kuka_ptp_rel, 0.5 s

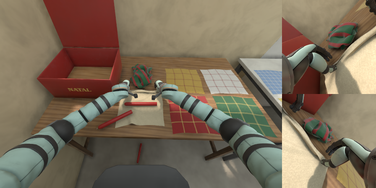R joints 47 28 -50 77 22 -53 69, 624 -105 820, 29 5 -96, 94 16 29, 25, tips 13 21 104, 18 58 105, 3 58 105. L joints 46 21 -46 73 15 -62 77, 629 88 818, 29 -1 -96, -96 2 -29, 24, tips 13 -21 104, 18 -58 105, 3 -58 105. Torso joints 274. Base. Head 0 46. Camera 123 0 1395, 63 0 -78, 0 -100 0

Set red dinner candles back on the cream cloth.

R: PTP_REL {A1 5.41, A2 1.54, A3 -2.19, A4 -3.20, A5 10.83, A6 -1.38, A7 -4.01}
R: GRIP(24.4)
L: PTP_REL {A1 3.95, A2 0.27, A3 1.32, A4 -3.15, A5 8.78, A6 -2.20, A7 -5.06}
L: GRIP(24.4)
